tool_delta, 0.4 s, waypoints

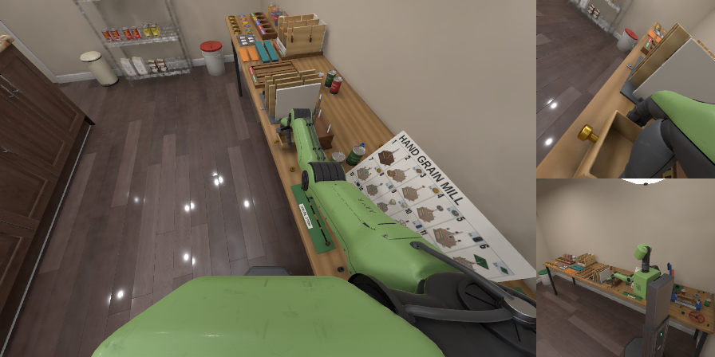R 88 617 619, 7 100 3, -24 -1 97, 93, tips 15 -10 124, 24 100 126, 6 97 126, -10 43 56. Base. Head 0 58. Camera 663, 0 85 53, 100 0 0

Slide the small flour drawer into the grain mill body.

R494501500500500501485t500521504i499491502m500486499r500500500 B500500500
